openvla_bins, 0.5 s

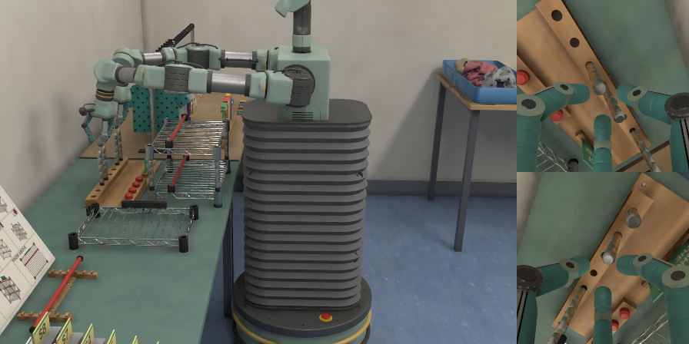R -536 -184 2344, -22 91 35, 97 22 2, 30, tips 0 -23 147, 20 12 146, -20 11 147. L -545 -109 2148, -22 91 35, -98 -22 -3, 30, tips 0 23 146, 19 -11 146, -20 -12 146. Base. Camera 850, 0 -94 -35

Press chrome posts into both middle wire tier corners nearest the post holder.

128 128 127 128 128 129 54 128 128 128 128 128 128 128 128 128 128 128 128 129 128 128 54 128 128 128 128 128 128 128 128 128 128 128 128
